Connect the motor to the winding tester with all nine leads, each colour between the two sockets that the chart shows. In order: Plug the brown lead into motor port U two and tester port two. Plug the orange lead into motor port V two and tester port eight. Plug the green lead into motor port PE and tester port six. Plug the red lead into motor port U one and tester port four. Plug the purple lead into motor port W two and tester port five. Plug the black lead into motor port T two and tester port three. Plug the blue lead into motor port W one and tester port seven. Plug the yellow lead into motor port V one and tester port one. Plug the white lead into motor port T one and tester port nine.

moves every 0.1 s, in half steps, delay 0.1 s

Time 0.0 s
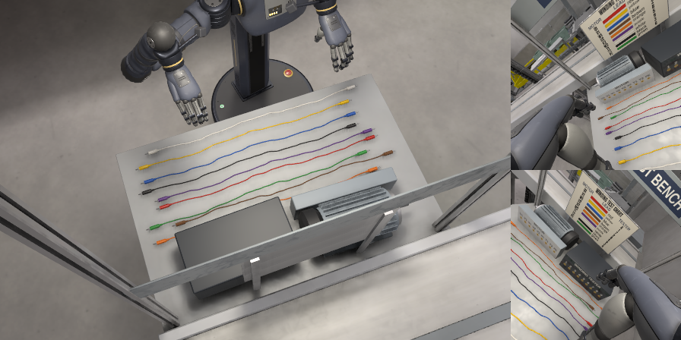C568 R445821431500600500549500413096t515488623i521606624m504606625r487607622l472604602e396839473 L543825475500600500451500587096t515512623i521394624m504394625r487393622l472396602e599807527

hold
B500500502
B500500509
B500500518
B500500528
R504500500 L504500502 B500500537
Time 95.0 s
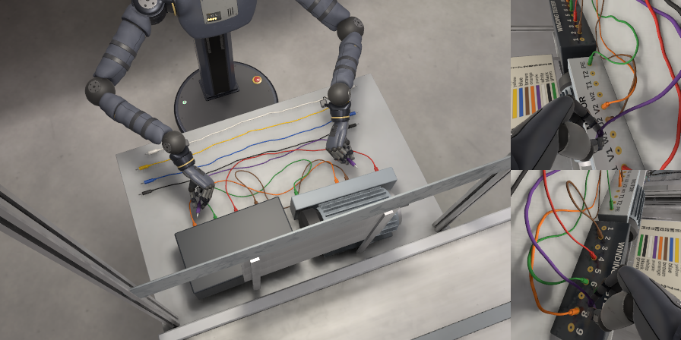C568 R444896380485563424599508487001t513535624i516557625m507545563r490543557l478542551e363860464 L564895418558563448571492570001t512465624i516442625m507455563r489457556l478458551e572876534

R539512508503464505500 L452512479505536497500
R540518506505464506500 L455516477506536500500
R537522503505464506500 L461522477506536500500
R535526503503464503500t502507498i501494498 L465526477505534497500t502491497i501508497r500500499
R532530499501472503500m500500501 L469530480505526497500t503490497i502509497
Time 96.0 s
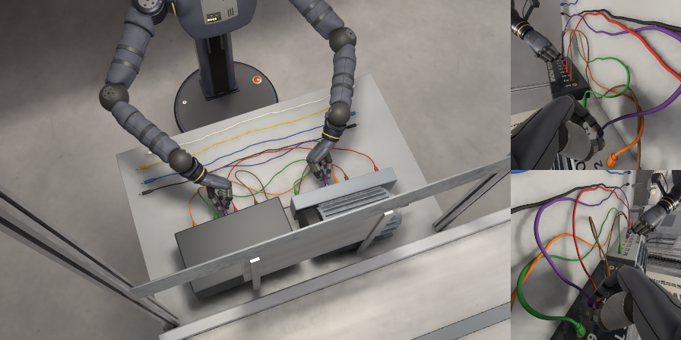C568 R461905381516566427593514534002t513535625i516558626m507544566r490542558l479541553e374861460 L545905407531566432595486529002t512465624i516442625m507456564r490457557l478459552e564875522

hold
hold
R501510496500496500500 L503510497498496499500
R503518490500494500500 L504518493496494499500
R504514489 L503516490
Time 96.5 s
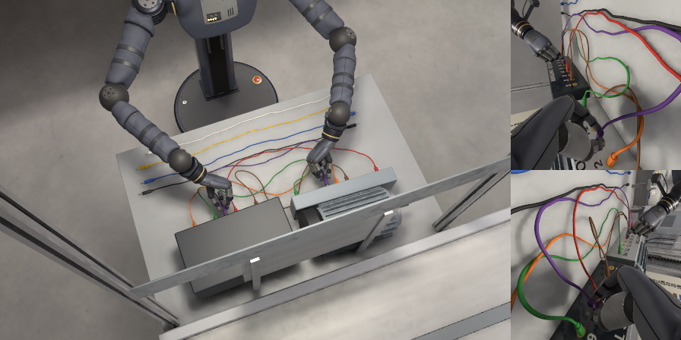C568 R461905381517566427593514534002t513534625i516558626m507544568r490542560l478541554e375862460 L546905407532566432594486530001t513465624i516441625m507456567r490458559l479459554e564875523

R503504490500498500500 L503506490498498499500
R504500495 L502500492
R502498494 L500498494
R501498496
Rt500505498r500499501
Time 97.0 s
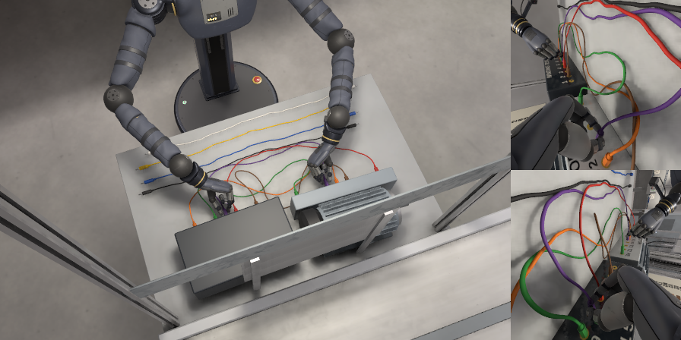C568 R462907379519566427592514537002t513534625i516558626m507544568r490542560l478541554e378863459 L546908405533564431594486533001t513465624i516441625m507456567r490458559l479459554e563876521

hold
hold
Rt500508498i501492497m500500499r500500499 Lt501493498i501508498
Rt501509498i502491497m500500498r500501498l500500499 L503500499t501492498m500500499r500499499l500500499
R501500496m500500497r500501497l500501498 L503500497m500500498r500499498l500499498
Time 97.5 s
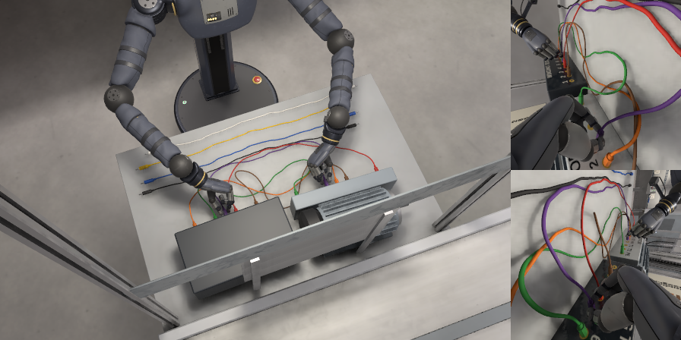C568 R462907379519566427592514536002t513534624i516557626m507544568r490541560l478541554e378863459 L546907405534564431594486533001t513465624i516442625m507456567r490458559l479459554e563876521

R502500492t501510497 L502498492i501508497m500500497
R505500491m500501498r499501498l500501498 L503498490t501490497r500499498
R505500491t501511497i501490497m500501498 L503500490t501488496i501510496m500499498l500500499
Rt501513496i501488496 Lt501486495i501511496
R502502494t501515495i502486494r500501499 Lt502485495i502513495r500500499
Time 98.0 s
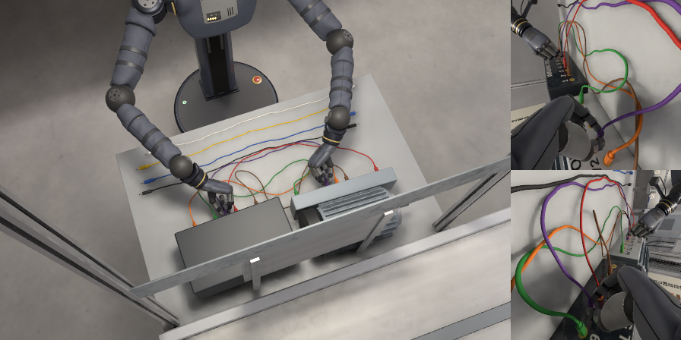C568 R463907378519566427592514536001t513535624i517557626m507545564r490543557l478542551e379864459 L547907404534564431594486533001t513465624i516443625m507455564r490457557l478459552e562876520

Rt501516495i502484494 Lt502483494i502515494
Rt502518494i503483493 Lt502482493i503517493
Rt501515495i502487495 Lt502486495i502513495
Rt500505499i501495499 Lt501495499i501504499
R500502500t500499500i500501500 Lt500501500i500499500
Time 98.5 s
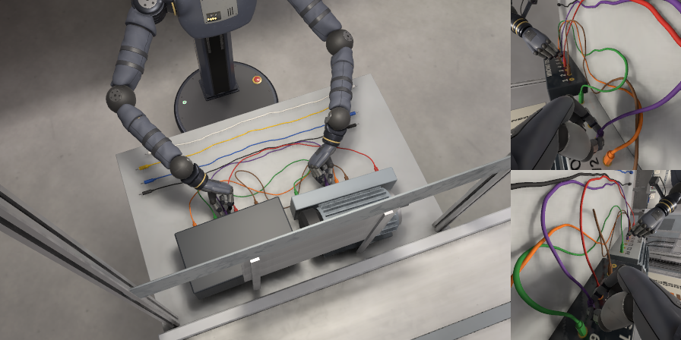C568 R463907377519566427592514536001t513535624i517557625m507545563r490543556l478542551e380864459 L547907404534564431594486533000t512464624i516443625m507455563r490457556l478459551e562876520

R496504505498502493500t500497500i500502500 L498504506498504506500t500502500i500498500
R492508512497504489500t500497500i500502500 L496504511495508509500t500502500
R491506516500502487500 L497506516494506511500i500499500
R493500515502500488500e479504508 L497500516495504509500
R497500510i499501500m500500501r500499501l500500501e488500505 L499500510498502506500
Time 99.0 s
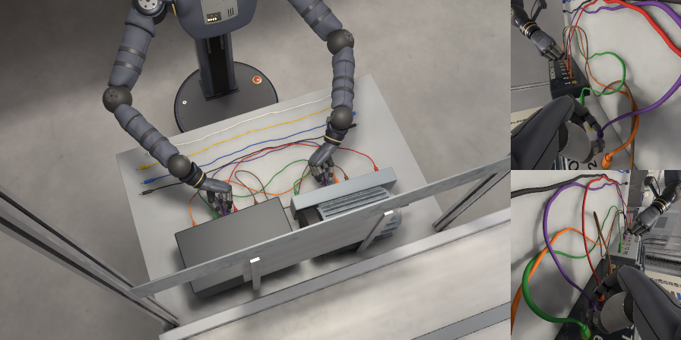C568 R462908379521564426593509535006t513532624i517559626m507545563r490543556l478542551e375866461 L546908405528564428595492530005t512467624i516441625m507455563r490457556l478459551e563878523

Rt501500500m500498503r500499502l501498502 L499500502
Ri499502500m500499503r500497504l500499503 Lt501501500m500500503r500501502l501502502
Rt502500500m500499507r500497504l501498505 Lt502501500i499499500m500501506r500502506l501502506
Rm500500506r500499506 Lm500501504r500501504
Rr500500504 Lm499503505
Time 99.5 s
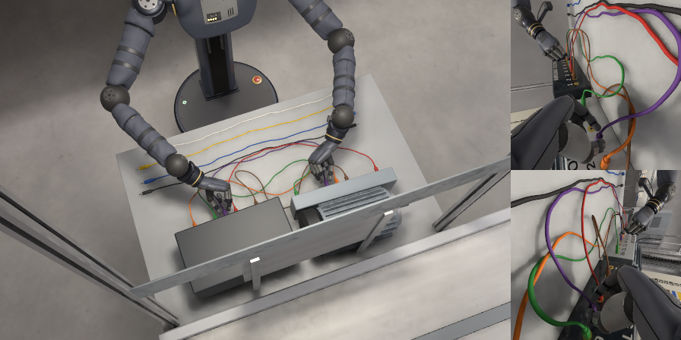C568 R461908380524564427594506535006t514532624i516561626m507544567r490540560l478540554e374866461 L546908406525564428596494529005t513468624i516440625m507455566r490458559l479460553e563879524

Rm499500502r500501503l500500502 L499500502t501500500i500499500m499501505r500500502l500500502
Rm499500502r500500502l500500502 Lm499500505l500500502
Rm500500502r500500502
Rm500500502 Lm500499502r500500502l501500502
Rl501500501 Lm500500501r500500502
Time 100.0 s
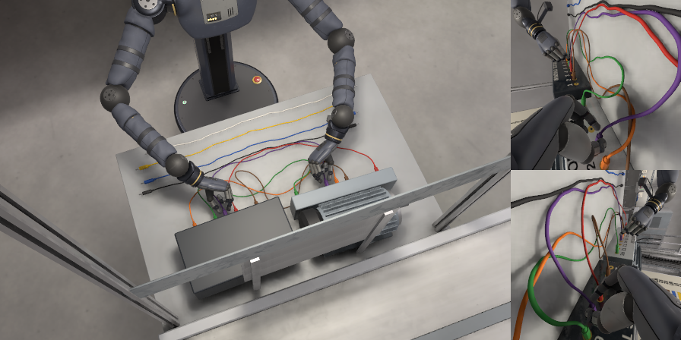C568 R461908380524564427594506535006t515532624i516562626m506543573r490540566l478539559e374866461 L546908406525564428596495529006t515468624i516438625m506456573r490459563l478461559e563879524

Lr500500502
R499500502t500505500i500493500 L497500501t500496500i500504500r500501502
hold
Rt500505500i501492499 Lt500496500i500504500
R501500498t500501500 L501498498t500496500i500504500
R502500494t501507498i502491497m500500499r500500499l500500499 L502498492t500496500i500504500
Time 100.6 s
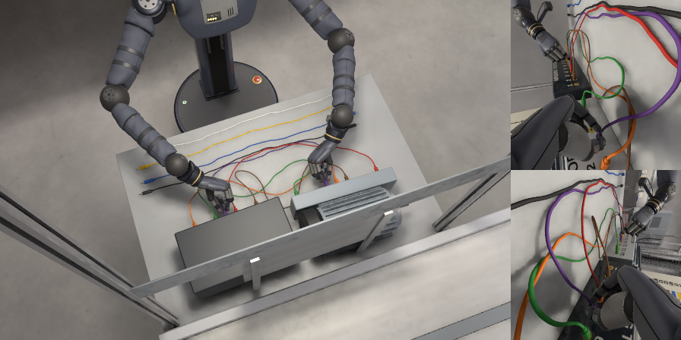C568 R461908381524564427594506535000t515535625i516556626m506543574r490540566l479539559e374866461 L546908407526564428596494529000t515465624i516442625m506457574r490460566l479461560e563879524

R504498489t501508497m500500497r500500497l500500497 L504498489t500501500i500504500
R503498484t500509497i501492498 L504498487t500494498i501506498l500500499
R504498480m500500497r500500497 L506498481t499493497m500500498r500500498l500500498
R507500479m500500498r500501498l500500498 L509500480t499491497m500500497r500500497
R505500477 L509500480l500500498
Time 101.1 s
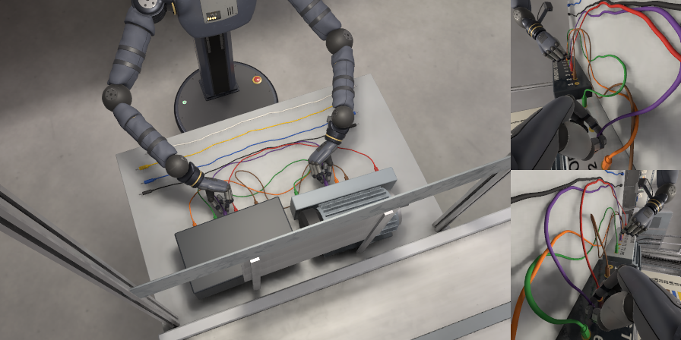C568 R462908380524565427593505535000t516536624i517554626m506543570r490540562l479539556e376866461 L546908405525564428596495528000t517464624i516445625m506456573r490460565l479461559e562878522

R505502477 L509502480t498493498m500500498r500499498l500499498
R504502480 L508504482
R503502478l500500501
hold
Rt499508498i501492497
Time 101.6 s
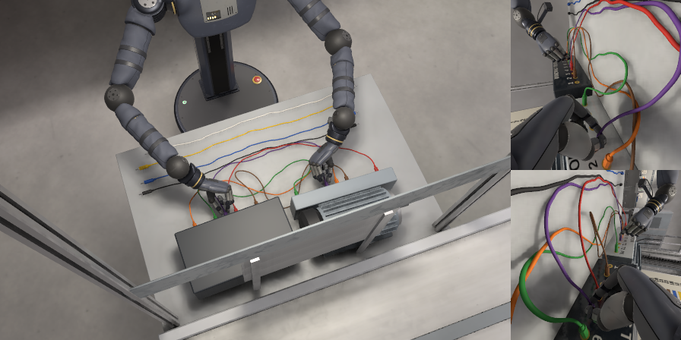C568 R462907379524565428593506536000t517536624i517554626m506543570r490541562l478540556e378866460 L546907404525564428596494528000t517463624i516445625m506456571r490459562l478460556e561878521

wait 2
R499502489t499504499i500496499 L502502492t498497499i500503499
R497502501t499500500i500500501 L499502504t499500500i500501500e514498515
R495498509t500498500i500501500 L494496511t500502500i500498500
R493488515t501497500i500502500 L495486517t501503500i500497500
R492470518t501495500i500503499 L493472521t501504500i500496500
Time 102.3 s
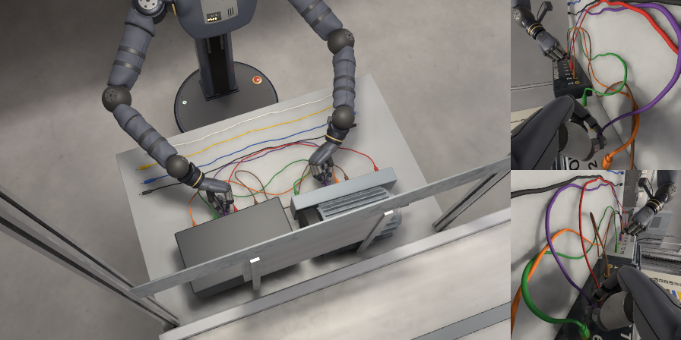C568 R462907379523564427594506535000t516535625i516556627m506543570r490541562l478540556e375866461 L546907405526564428596494529000t516465624i516444625m506456571r490459562l478460556e563877523

R491460520t500495500i499508500m500500501r500500501l500500501 L493462521t500503500i499495500m500500501r500500501l500500501
R496474513t499498500i499507500m500500502r500500502l500500502 L496472513t499502500i499496500m500500502r500500502l500500502
R499492504t498500500i499504500m500500502 Li499497500l500501502
Rm500500502r500500502l501500502 Lt499501500m500500502r500500502l501501502
Rm500500502r500500502 Lt499501500m500500502
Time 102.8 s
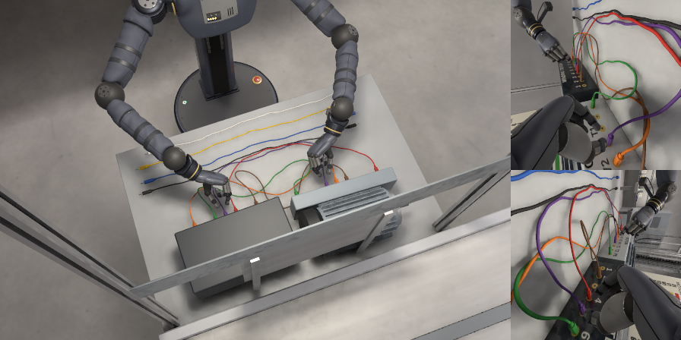C568 R460901383523564427594506535008t516530625i516563626m506543571r490541563l478539558e370863462 L545901409526564428596494529006t516468624i516439625m506456572r490459564l478460558e567876526

R497498501500502500500i500501500m500500502 L501498503500498500500t499501500i500498500r500501501
R481490507501512498500t500499500m500500502r500499501l500500501 L507492517499488502500r500501501
R463484511499524497500r500499501 L513486531497476501500
R453484517499532497500 L516484541497468501500
R452486518499536497500 L518486543495464503500
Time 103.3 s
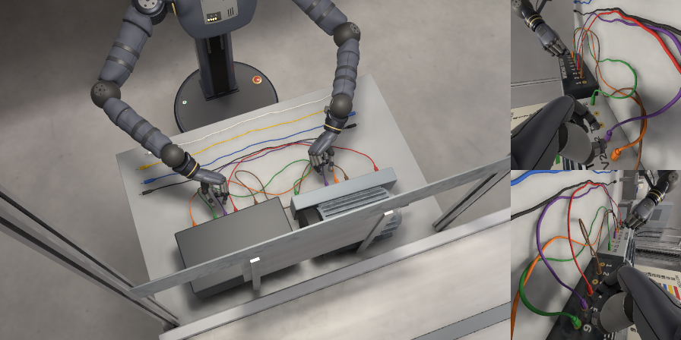C568 R456900384517564425596505526008t515530625i516563626m506543574r490540566l479539559e366861463 L547900412531564430593495537008t515469624i516437625m506456574r490460566l479461559e569876530

R450490518499538496500 L518492543495462503500
R451494516497540495500 L518494541497460503500
R449498515497540495500 L519496540497460501500
R450500513499540496500 L520498542496460501500
R448500513499540496500 L520500542495460503500
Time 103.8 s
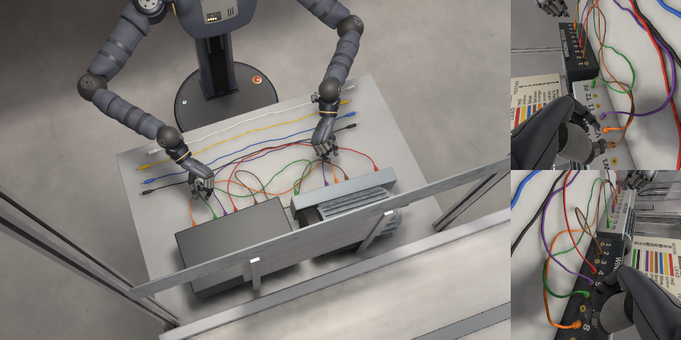C568 R442897388493562422600501492009t515530625i516564626m506543574r490540566l478539560e355861469 L552897424552563442575499567008t515469624i516437625m506456574r490460566l479461559e573880539

R450500513497540497500 L522500543495460503500
R450500513497540497500e485510514 L521502540497460501500
R450500513497540497500e488506511 L521502540497460501500
R450502513499540497500 L521502540497460501500
R450502513499540496500 L521502540497460501500
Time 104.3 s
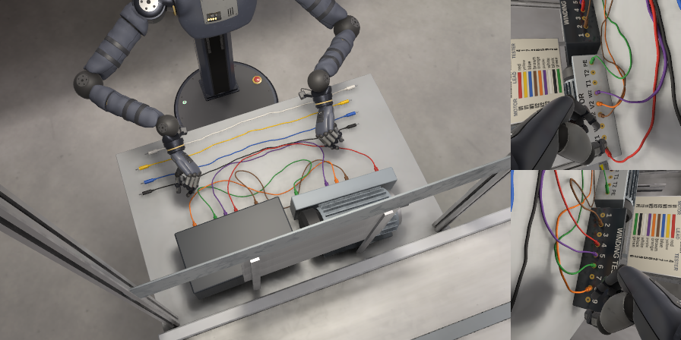C568 R428897392468562428590497457009t515530625i516564626m506543574r490540566l478539560e351864474 L559898436569562462546503589008t515469624i516437625m506456574r490460566l479461559e571887544

R448502513499540496500 L521502540497460501500
R448502513499540497500 L521502540496460501500
R448502513499540497500 L521504540497460501500
R450504513497540497500 L521506540497460501500
R452512512499540497500 L521512538497460501500
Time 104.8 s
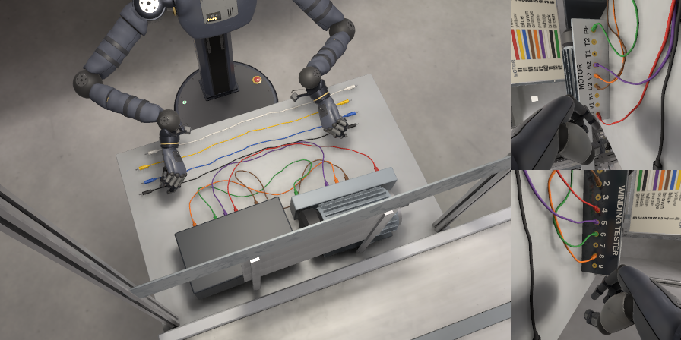C568 R413898396447563443569493428009t515530625i516564626m506543574r490540566l478539560e350867476 L565898448577562487511507599008t515469624i516437625m506456574r490460566l479461559e567892545

R453518510499540497500 L520520536497460501500e487512494
R456526507499540497500 L519528531497460501500
R462536509499536497500 L516534528497464501500
R468540507499524497500 L513538525499476502500
R473538506e493504508 L512538523500490500500
